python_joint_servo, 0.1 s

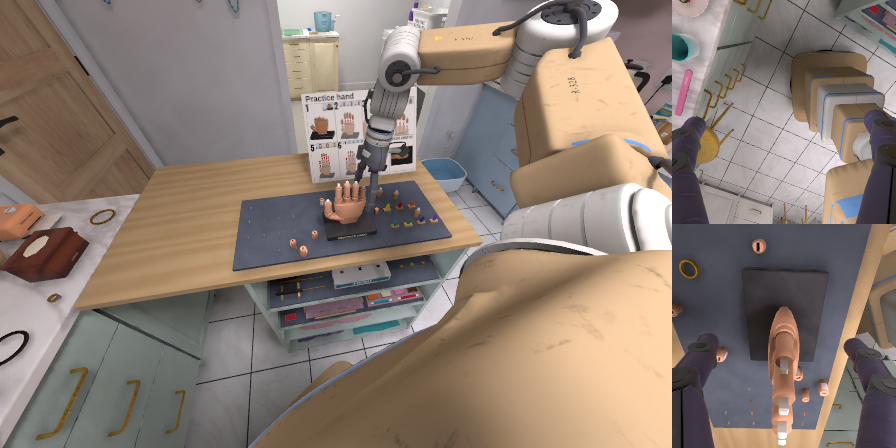R joints 127 58 -129 98 -72 20 -22, 394 -417 139, 6 12 -99, -87 50 0, 107, tips 0 -64 150, 0 60 151. L joints 159 36 -124 113 -84 52 -117, 305 298 336, 0 0 -100, 0 -100 0, 126, tips 0 75 146, 0 -74 147. Torso joints 518. Base. Head -40 48. Camera 80 -52 536, 51 -43 -74, -65 -76 0
right.servo_j([2.209, 1.009, -2.259, 1.712, -1.251, 0.348, -0.386])
right.gripper.move(0.107)
right.move_thumb(0.000, -0.064, 0.150)
right.move_index(0.000, 0.060, 0.151)
left.servo_j([2.777, 0.628, -2.166, 1.967, -1.465, 0.904, -2.048])
left.gripper.move(0.126)
left.move_thumb(0.000, 0.075, 0.146)
left.move_index(0.000, -0.074, 0.147)
torso.move(0.518)
base.move(0.000, 0.000, 0.000)
head.move(-0.703, 0.835)

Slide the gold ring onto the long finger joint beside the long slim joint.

right.gripper.move(0.126)
right.move_thumb(0.000, -0.074, 0.146)
right.move_index(0.000, 0.074, 0.147)
